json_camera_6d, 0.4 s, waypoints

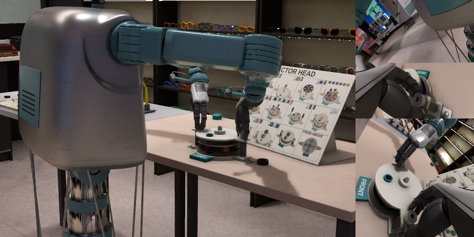R 204 47 1679, 0 98 20, -9 -20 98, 32, tips 15 24 124, 24 70 125, 6 70 125. L 69 18 1815, 1 98 21, -17 -20 96, 31, tips 15 -23 124, 24 -70 125, 7 -70 125. Base. Camera 1340, 0 -98 -21
{"right": {"position": [0.204, 0.047, 1.679], "rotation": [-0.996, 0.019, -0.084, -0.086, -0.196, 0.977], "gripper": 0.032, "thumb": [0.015, 0.024, 0.124], "index": [0.024, 0.070, 0.125], "middle": [0.006, 0.070, 0.125]}, "left": {"position": [0.069, 0.018, 1.815], "rotation": [-0.985, 0.041, -0.166, -0.171, -0.201, 0.965], "gripper": 0.031, "thumb": [0.015, -0.023, 0.124], "index": [0.024, -0.070, 0.125], "middle": [0.007, -0.070, 0.125]}, "base": [0.000, 0.000, 0.000]}

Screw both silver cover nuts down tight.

{"right": {"position": [0.204, 0.047, 1.679], "rotation": [-0.796, 0.127, -0.592, -0.605, -0.162, 0.779], "gripper": 0.031, "thumb": [0.015, 0.024, 0.125], "index": [0.024, 0.070, 0.125], "middle": [0.007, 0.070, 0.126]}, "left": {"position": [0.069, 0.018, 1.816], "rotation": [-0.750, 0.140, -0.646, -0.661, -0.156, 0.734], "gripper": 0.032, "thumb": [0.015, -0.023, 0.124], "index": [0.024, -0.070, 0.125], "middle": [0.007, -0.070, 0.125]}, "base": [0.000, 0.000, -0.001]}
